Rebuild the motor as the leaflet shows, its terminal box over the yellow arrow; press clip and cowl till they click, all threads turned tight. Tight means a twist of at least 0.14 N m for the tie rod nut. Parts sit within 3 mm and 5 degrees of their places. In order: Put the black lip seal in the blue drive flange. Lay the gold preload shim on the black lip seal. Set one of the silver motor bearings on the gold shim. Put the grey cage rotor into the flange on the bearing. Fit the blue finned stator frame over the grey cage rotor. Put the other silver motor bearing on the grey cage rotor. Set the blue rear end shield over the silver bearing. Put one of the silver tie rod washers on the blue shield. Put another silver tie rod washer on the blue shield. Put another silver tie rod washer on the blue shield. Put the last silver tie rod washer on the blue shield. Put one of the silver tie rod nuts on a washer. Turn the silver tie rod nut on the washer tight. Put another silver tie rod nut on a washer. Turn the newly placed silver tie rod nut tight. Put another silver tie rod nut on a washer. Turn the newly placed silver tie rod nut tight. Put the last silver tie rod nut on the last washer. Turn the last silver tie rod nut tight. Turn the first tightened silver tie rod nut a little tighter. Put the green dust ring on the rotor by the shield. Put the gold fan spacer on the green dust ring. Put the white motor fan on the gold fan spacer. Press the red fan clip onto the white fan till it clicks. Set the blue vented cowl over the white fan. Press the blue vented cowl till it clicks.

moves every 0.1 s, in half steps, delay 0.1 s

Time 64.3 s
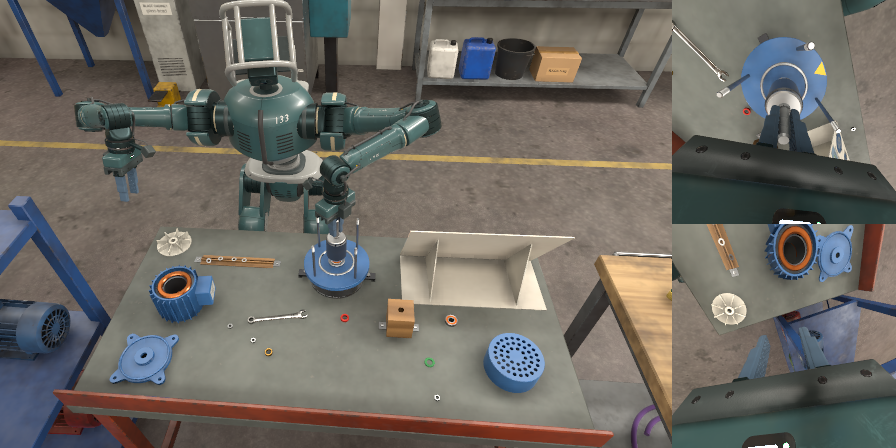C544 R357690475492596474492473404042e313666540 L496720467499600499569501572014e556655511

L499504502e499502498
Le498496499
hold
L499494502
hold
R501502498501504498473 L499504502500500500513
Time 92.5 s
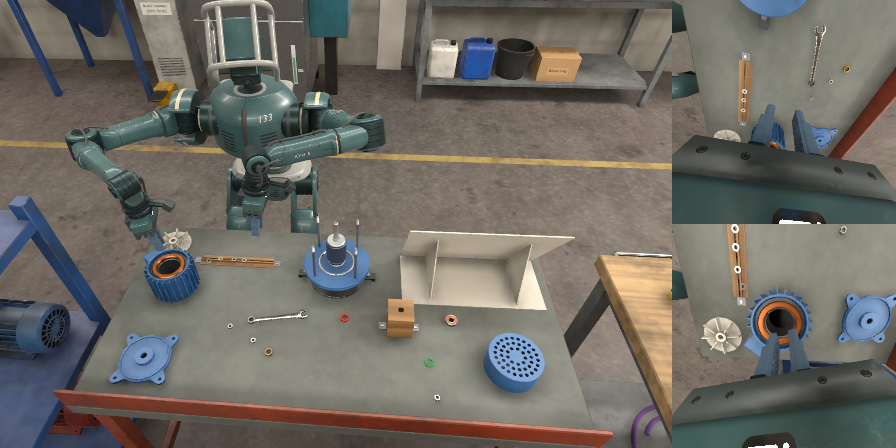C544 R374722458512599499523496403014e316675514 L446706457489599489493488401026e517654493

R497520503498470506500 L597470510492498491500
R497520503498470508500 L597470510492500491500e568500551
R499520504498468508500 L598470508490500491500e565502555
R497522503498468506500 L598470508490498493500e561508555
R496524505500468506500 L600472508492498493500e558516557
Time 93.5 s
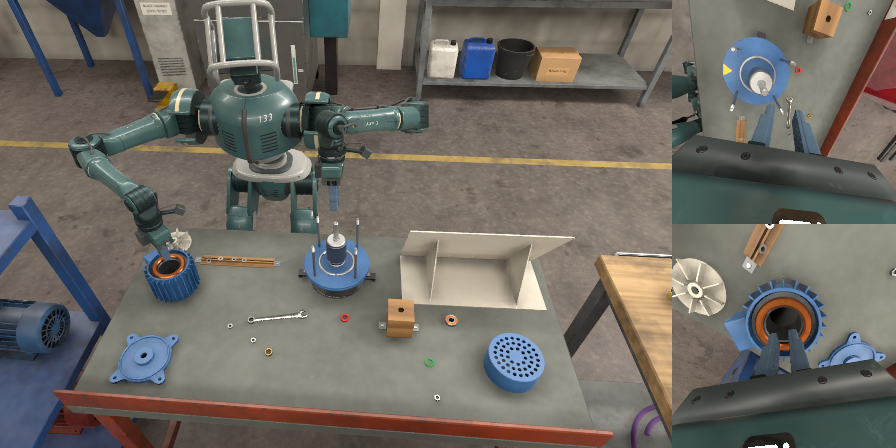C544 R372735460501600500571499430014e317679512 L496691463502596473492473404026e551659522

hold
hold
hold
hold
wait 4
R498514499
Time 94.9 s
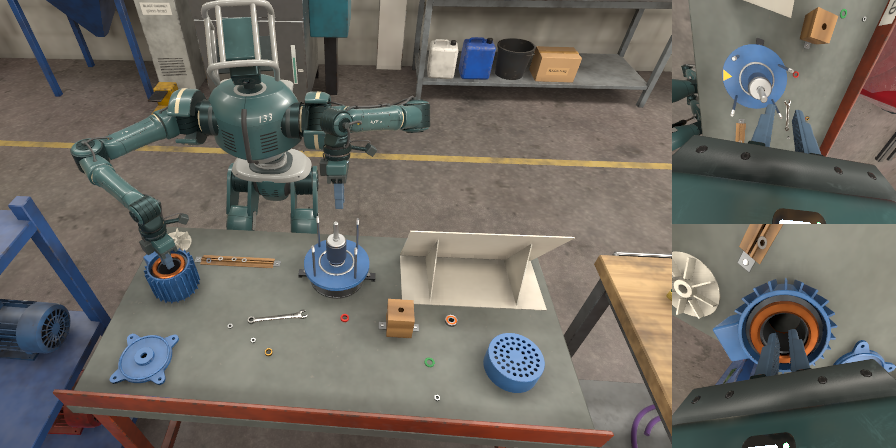C544 R372745460500600500573500432014e317683511 L499689463503596472492472404026e552660524

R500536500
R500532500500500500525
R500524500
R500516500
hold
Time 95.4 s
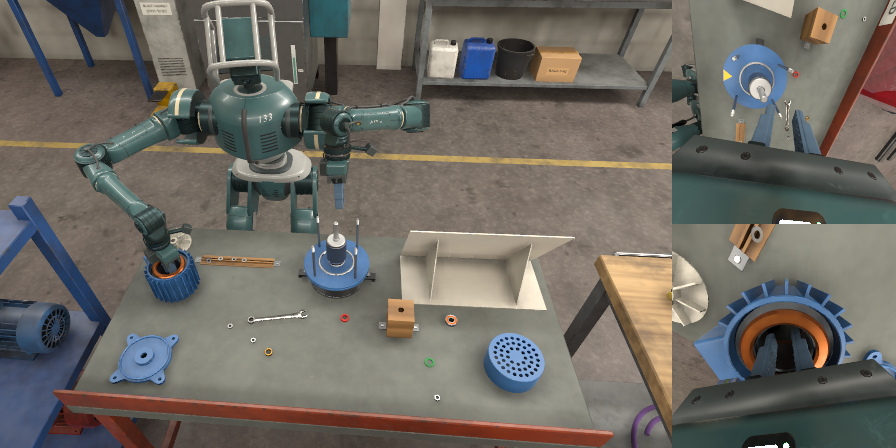C544 R372754460500600500573500432026e318687511 L499689463503596472492472404026e552660524

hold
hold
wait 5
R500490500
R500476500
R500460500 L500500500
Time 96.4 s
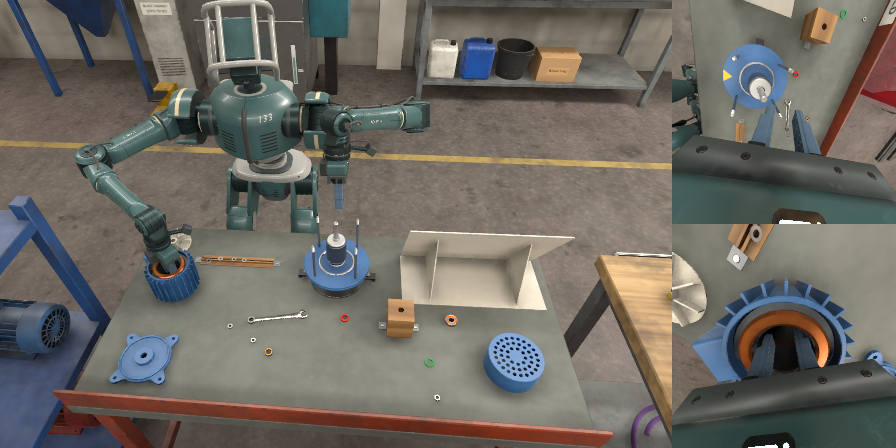C544 R372754460500600500573500432028e318687511 L499690463503596472492473404026e552660524

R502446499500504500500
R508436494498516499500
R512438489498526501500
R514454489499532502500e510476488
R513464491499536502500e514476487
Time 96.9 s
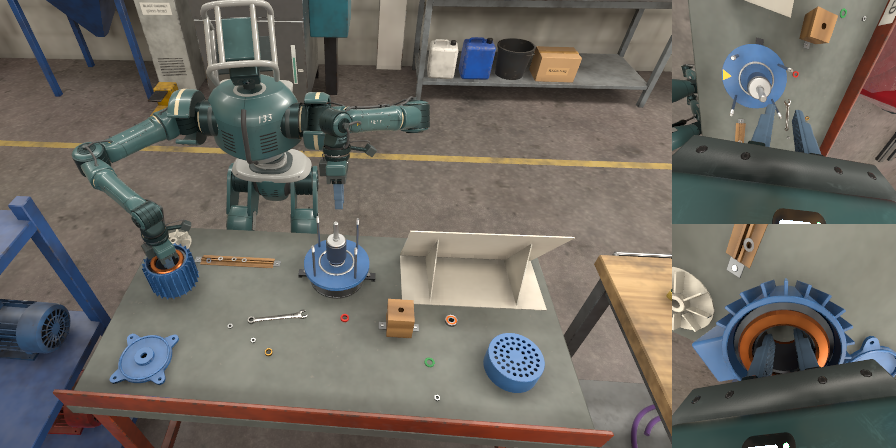C544 R373748459501600500562500422028e318685511 L499690463503596472492473404026e552660524

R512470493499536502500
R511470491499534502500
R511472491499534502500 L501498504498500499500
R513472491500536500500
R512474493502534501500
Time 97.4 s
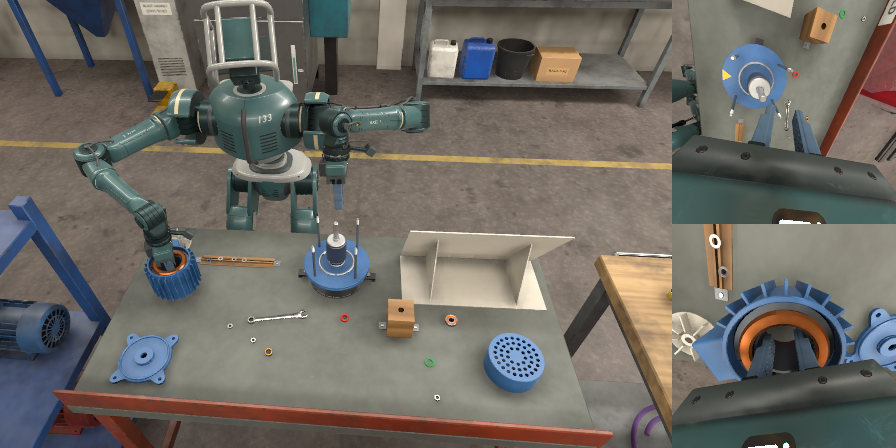C544 R376747456500600499531499405028e320683508 L499690463504596472492472404026e552660524

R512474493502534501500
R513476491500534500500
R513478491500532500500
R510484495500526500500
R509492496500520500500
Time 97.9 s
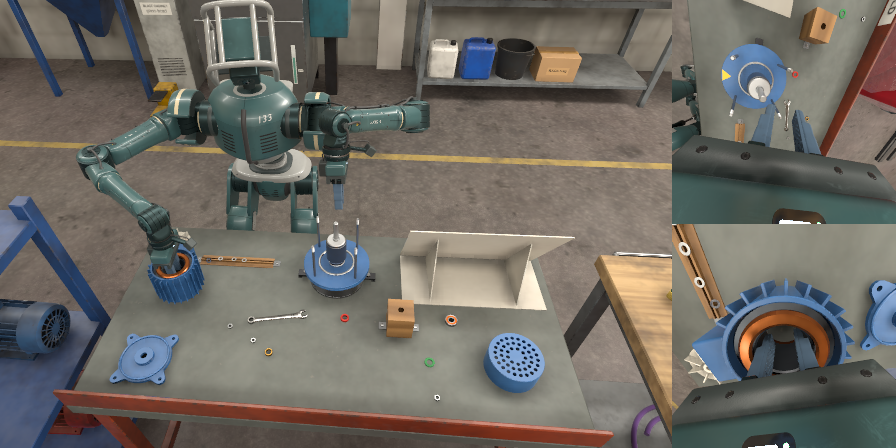C544 R379748454500600500499500400028e323684506 L499690463504596472492472404026e552660524

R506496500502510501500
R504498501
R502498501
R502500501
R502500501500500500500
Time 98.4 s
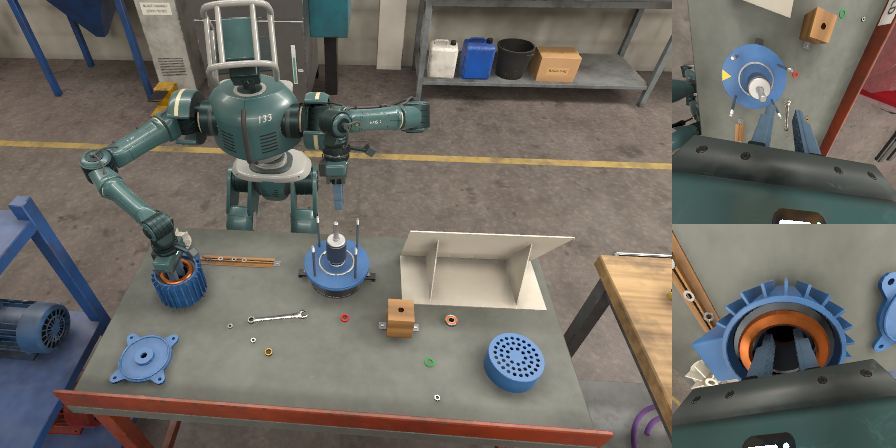C544 R379754454500600500492500400028e324687505 L499690463504596472492472404026e552660524

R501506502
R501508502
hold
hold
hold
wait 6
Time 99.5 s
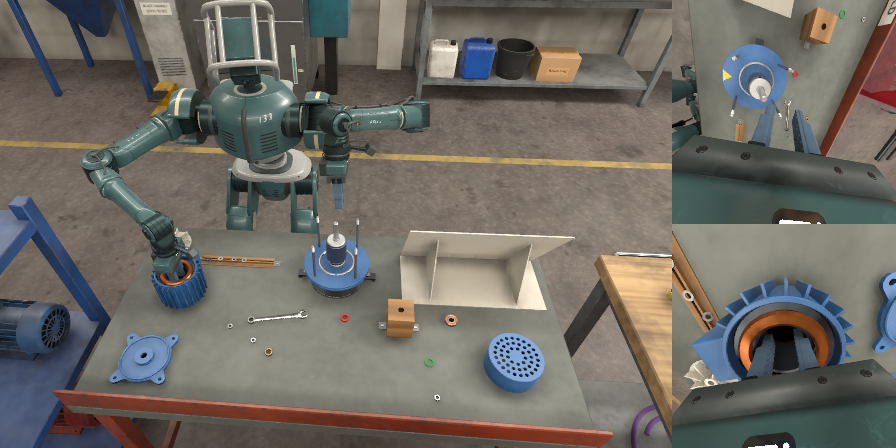C544 R379754454500600500492500400028e325687505 L499690463504596472492472404026e552660524

hold
R503508503500500500487 L474512497504500501519
R503504503 L443524494505500504500
R499480504 L421534491507500504500
R497450503 L410538492508500507500
R493424502 L404542493508500507500e449480446
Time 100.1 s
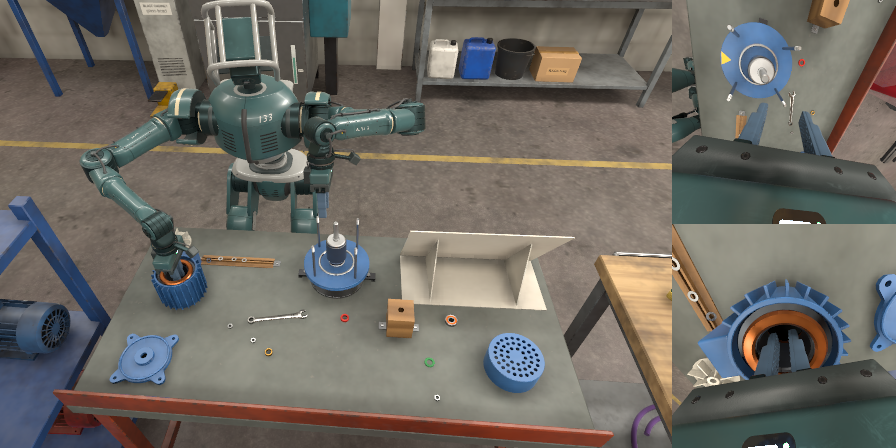C544 R380752454500600500492500400015e325687505 L489694462502597475492475403044e548658517

R483416501499500498500 L404542493507502506500
R455432505499500489500 L405540491507502506500
R427460508499500481530 L405538491508500507500
R421484508498500479500 L403540490508500507500e432498447
R431502507499500481500 L403542490508502507500e429504450
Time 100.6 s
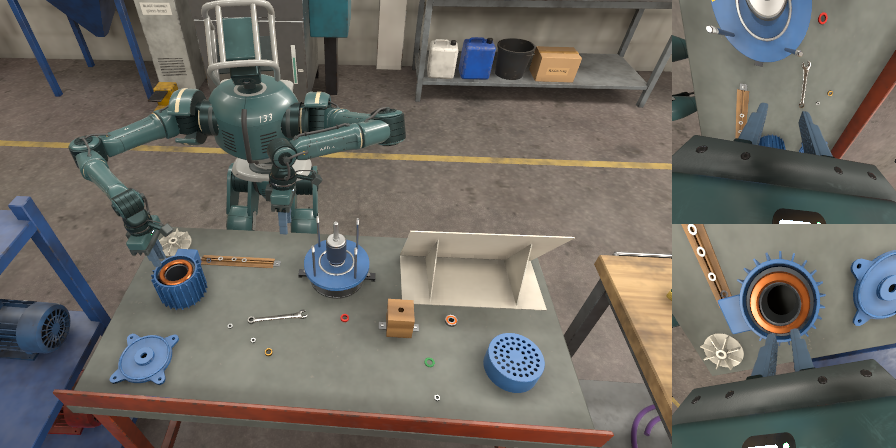C544 R368734455510599499492500400024e316680512 L459707459496599484493483402045e531655501

R457518506499500489500 L407540491508502507500e428508456
R478526504499500496500 L407540491508500509500e426512460
R489518501501500498500 L405540491506500508500
L403540490507500506500
L403540490507502506500
